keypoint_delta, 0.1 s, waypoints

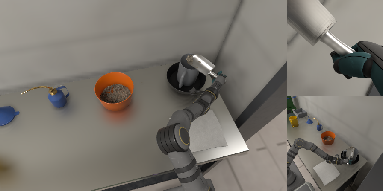R 385 808 621, 48 55 69, 47 -82 33, 0, tips 31 68 70, 17 34 55, 4 36 56. Camera 963, 0 84 54, 100 0 0

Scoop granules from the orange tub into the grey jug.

R496465520534471498522469502t498502498i500500497m500502498
